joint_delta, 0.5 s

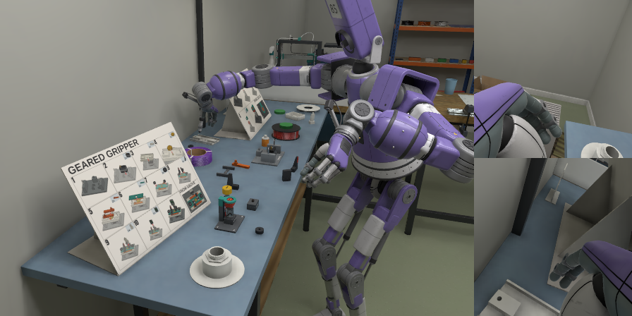R joints 103 55 -92 63 -119 106 -33, 494 -526 77, 12 -12 -99, -74 -68 0, 83, tips 15 -2 124, 24 96 125, 6 96 125, -10 40 66. L joints 38 72 -6 131 33 -86 121, 499 371 225, 67 -24 -71, -34 -94 0, 37, tips 15 -21 124, 24 -72 125, 6 -73 125, -10 -40 66. Torso joints 473. Base. Camera 996 1140 657, -34 -86 -39, -93 37 0

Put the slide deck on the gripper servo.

R477459501378517476459501t500499499i500500500r500500500 L500499499499500500500500t500500499r500500500 B500500500
